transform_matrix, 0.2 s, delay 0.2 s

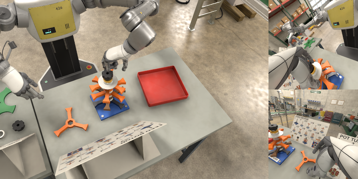R 581 -188 226, -4 42 -91, 100 9 0, 34, tips 13 16 134, 17 85 135, 7 47 80, -11 44 71. L 626 143 256, 0 0 -100, 40 92 0, 41, tips 12 -11 134, 18 -89 135, 7 -47 80, -11 -44 71. Base. Camera 1185 -100 997, -47 30 -83, 46 89 6
right matrix: -0.082 0.996 -0.039 0.581 0.903 0.091 0.420 -0.188 0.421 -0.001 -0.907 0.226; gripper: 0.034; thumb: 0.013 0.016 0.134; index: 0.017 0.085 0.135; middle: 0.007 0.047 0.080; ring: -0.011 0.044 0.071
left matrix: -0.916 0.401 0.004 0.626 0.401 0.916 0.000 0.143 -0.004 0.002 -1.000 0.256; gripper: 0.041; thumb: 0.012 -0.011 0.134; index: 0.018 -0.089 0.135; middle: 0.007 -0.047 0.080; ring: -0.011 -0.044 0.071
base: 0.000 0.000 0.000

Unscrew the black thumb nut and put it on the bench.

right matrix: -0.082 0.996 -0.039 0.582 0.903 0.090 0.420 -0.191 0.422 -0.001 -0.907 0.226; index: 0.016 0.085 0.136; middle: 0.007 0.047 0.081; ring: -0.010 0.043 0.072
left matrix: -0.812 0.584 0.001 0.639 0.584 0.812 -0.003 0.101 -0.003 -0.002 -1.000 0.256; gripper: 0.042; index: 0.016 -0.091 0.135; ring: -0.011 -0.044 0.070
